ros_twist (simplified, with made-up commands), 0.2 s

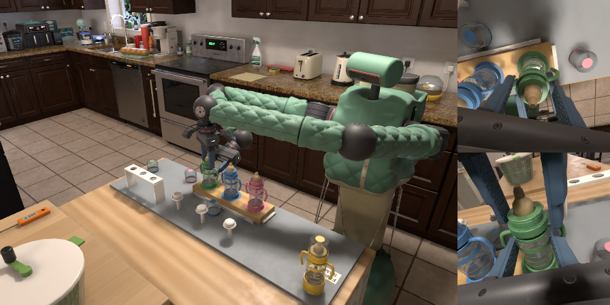R 734 -368 102, 96 -1 -30, 0 -100 0, 48. L 742 -369 146, 0 -1 -100, -44 -90 0, 60. Base. Camera 1521 376 721, -69 -57 -45, -63 78 -1

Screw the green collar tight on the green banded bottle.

right_twist: {linear: {x: 0.000, y: 0.000, z: 0.000}, angular: {x: 0.00, y: 0.00, z: 0.00}}
right_gripper: {position: 0.038}
left_twist: {linear: {x: -0.001, y: 0.002, z: -0.002}, angular: {x: 0.01, y: 0.05, z: 2.05}}
left_gripper: {position: 0.060}
cmd_vel: {linear: {x: 0.000, y: 0.000}, angular: {z: 0.00}}
